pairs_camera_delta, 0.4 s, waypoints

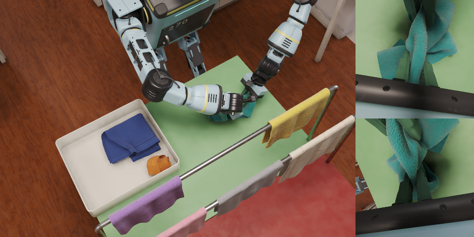R 222 -46 1761, 3 6 100, 49 87 -7, 10. L 284 -76 1785, -42 67 61, -51 -74 44, 17. Base. Camera 2372, -4 -49 -87

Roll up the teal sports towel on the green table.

R: position x=+0 y=+0 z=+0 grip=-2 | L: position x=+4 y=-2 z=+0 rotation rx=+0.1 ry=-0.1 rz=-0.1 grip=-4 | base forward=+0 left=+0 turn_left=+0.0
